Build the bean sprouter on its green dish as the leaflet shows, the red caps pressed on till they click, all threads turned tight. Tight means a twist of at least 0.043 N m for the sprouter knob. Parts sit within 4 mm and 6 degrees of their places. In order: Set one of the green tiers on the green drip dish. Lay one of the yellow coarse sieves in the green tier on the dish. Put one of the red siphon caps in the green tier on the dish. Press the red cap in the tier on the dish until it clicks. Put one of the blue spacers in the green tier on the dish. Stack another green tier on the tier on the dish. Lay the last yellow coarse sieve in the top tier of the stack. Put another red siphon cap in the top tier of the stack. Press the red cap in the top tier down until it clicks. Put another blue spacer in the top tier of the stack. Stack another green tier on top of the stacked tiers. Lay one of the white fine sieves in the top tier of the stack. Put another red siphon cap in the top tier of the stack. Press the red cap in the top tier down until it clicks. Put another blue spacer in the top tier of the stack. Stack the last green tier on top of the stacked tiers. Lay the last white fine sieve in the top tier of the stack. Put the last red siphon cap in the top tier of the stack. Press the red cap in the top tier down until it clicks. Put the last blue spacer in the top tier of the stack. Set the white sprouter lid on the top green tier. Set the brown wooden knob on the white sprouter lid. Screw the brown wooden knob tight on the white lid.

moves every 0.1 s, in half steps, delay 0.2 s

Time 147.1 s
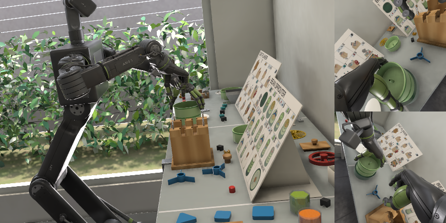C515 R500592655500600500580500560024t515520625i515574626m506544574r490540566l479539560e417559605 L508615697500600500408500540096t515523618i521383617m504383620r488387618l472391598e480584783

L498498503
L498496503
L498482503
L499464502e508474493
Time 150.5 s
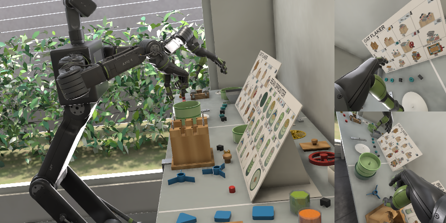C515 R500592655500600500580500560024t515520625i515574626m506544574r490540566l479539560e417559604 L540593746500600500404500471096t516524617i522383618m504382618r487394617l471388596e483568805

Lt499496502r501508477l503520463
Lr501501490l500501482
hold
Lr500499497l500499497 B501498500
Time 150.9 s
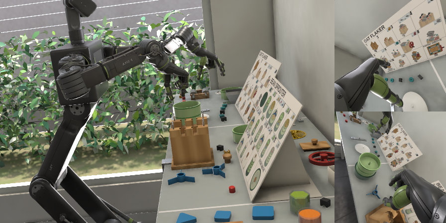C515 R500592655500600500580500560024t515520625i515574626m506544574r490540566l479539560e417559604 L540593746500600500404500471096t516513623i523393624m506393625r489460572l479462565e483568805

Lr500500498 B502493500
Lr500500499 B505486500
B508479500
B511472500
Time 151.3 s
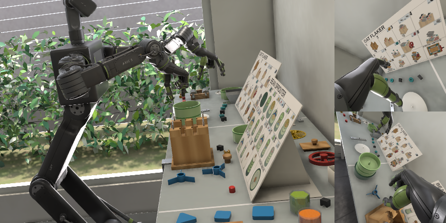C515 R500592655500600500580500560024t515520625i515574626m506544574r490540566l479539560e417559603 L541593746500600500404500471096t515512623i523394624m506394625r490460567l478461560e483568804

B513466500
B516460499
B518455499
B519451500
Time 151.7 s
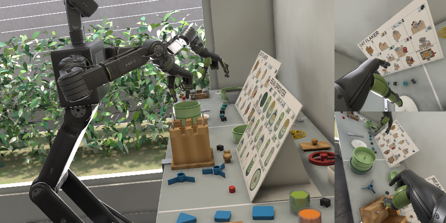C515 R504592642500600500580500560024t515520625i515574626m506544574r490540566l479539560e421559591 L545593734500600500404500471096t515512623i523394624m506394625r490460566l478461560e487568792

B520447500
B521444500
B522442499
B523441499
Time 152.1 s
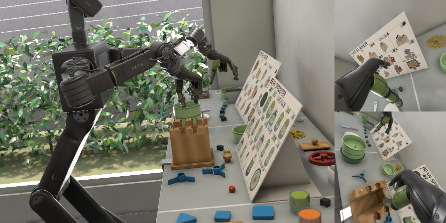C515 R511592620500600500580500560024t515520625i515574626m506544574r490540566l479539560e428559569 L552593711500600500404500471096t515512623i523394624m506394625r490460566l478461560e494568770

B523442500
B522443500
B521444500
B521446500
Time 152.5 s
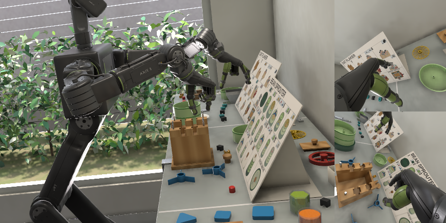C515 R519592593500600500580500560024t515520625i515574626m506544574r490540566l479539560e436559543 L560593684500600501404500471096t515512623i523394624m506394625r490460566l478461560e503568743

B519450500
B517454499
B516459499
B514465500
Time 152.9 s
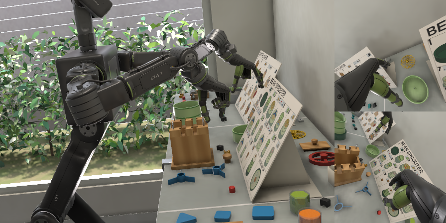C515 R527592569500600500580500560024t515520625i515574626m506544574r490540566l479539560e444559519 L568593660500600501404500471096t515512623i523394624m506394625r490460566l478461560e511568719

B511472500
B508478500
B506485500
B503492500
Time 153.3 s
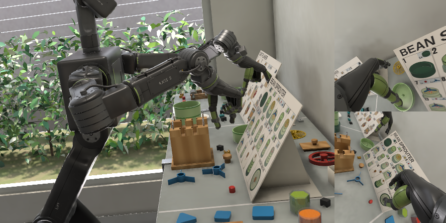C515 R532593552500600500580500560024t515520625i515574626m506544574r490540566l479539560e449559502 L573593643499600501404500472096t515512623i523394624m506394625r490460566l478461560e516568703

hold
hold
hold
hold
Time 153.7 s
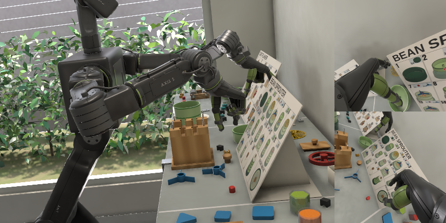C515 R534592548500600500580500560024t515520625i515574626m506544574r490540566l479539560e450559498 L574593639500600500404500472096t515512623i523394624m506394625r490460566l478461560e517568699

hold
hold
hold
hold
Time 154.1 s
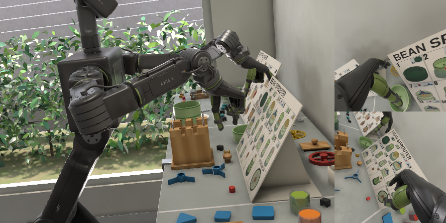C515 R533592549500600500580500560024t515520625i515574626m506544574r490540566l479539560e450559498 L574593640500600500404500472096t515512623i523394624m506394625r490460566l478461560e517568698

hold
R498518503 L509510517500508500500t500487501i500515501m500512500
R498542503 L523524536500516500500
R496566505 L535538555498524499500t500487501i500513500m500512500
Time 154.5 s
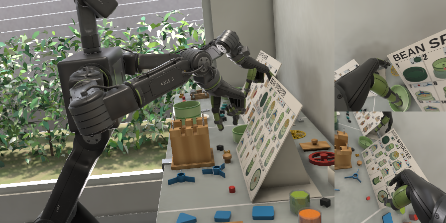C515 R533592548500600500580500560024t515520625i515574626m506544574r490540566l479539560e450559498 L574593639500600500404500472096t515512623i523394624m506394625r490460566l478461560e517568698

R495580506 L545544566498528499500i500512500m500512500
R495588506 L550550569497532500500i500513500m500512500
R495592506 L552552566498534499500t500498498i500512500m500512500
R495588506 L553558552498534499500t500492499i500511500m500512500
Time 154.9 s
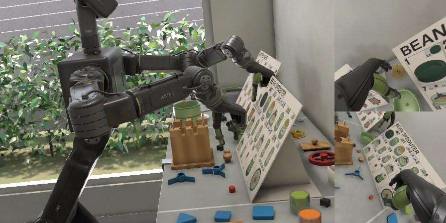C515 R533606549500600500580500560024t515520625i515574626m506544574r490540566l479539560e448562498 L582601650500600501401500488070t515496626i523412625m506409625r490460566l478461560e514572708

R496580505 L555560533498534499500t500489500i500505500m500511500
R496562502 L557560509498534499500t500488500i500504500m500505500
R496540502 L555558492498532499500t500489500m500503500
R498518503 L541546484500524497500t500499500i500503500m500502500
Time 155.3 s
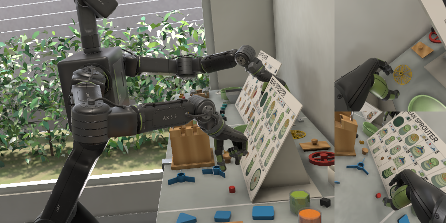C515 R532626550500600500580500560024t515520625i515574626m506544574r490540566l479539560e449566498 L595614661499600500401499514048t515489624i523427625m506425625r490460566l478461560e512577713

L526532482500516497500t500495499i500505499m500505499r500500498l501500498
L511514489t500499500i501500500m500501500r500500499l501500500
L500502497498502499500t500493499i500502499m500502499r500500499l500500499
Lt500498500i500498500m500498500r500500501l500500501
